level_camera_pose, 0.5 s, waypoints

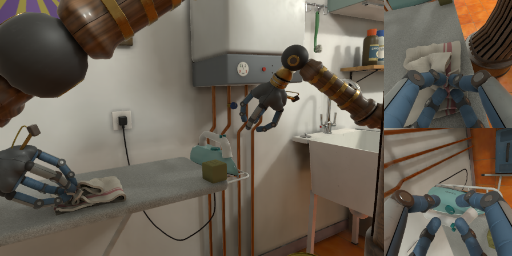R 232 134 938, -37 80 48, -55 23 -80, 45, tips 0 -32 179, 32 0 179, 0 32 178, -32 0 179. L -341 248 612, 73 58 36, 66 -47 -59, 10, tips 0 14 177, 16 -1 177, -1 -16 172, -16 0 177. Camera 1181, -1 15 99, 100 4 0
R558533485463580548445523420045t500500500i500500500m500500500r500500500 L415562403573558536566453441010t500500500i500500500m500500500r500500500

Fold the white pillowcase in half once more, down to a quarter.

Rt500501500r500500499 L415562403573557536566453441056t500524502i522501502m501478507r478500502
